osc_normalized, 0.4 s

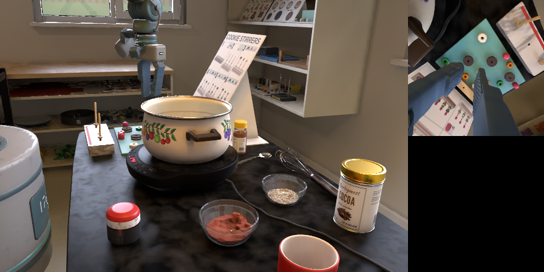R 444 356 174, 0 1 -100, -60 80 1, 22. Base. Camera 284 -710 397, 29 90 -32, 95 -30 2

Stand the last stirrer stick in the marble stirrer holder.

[0.483, 0.010, -0.084, -0.009, 0.007, -0.076, 0.51, 0.000, 0.000, 0.000]
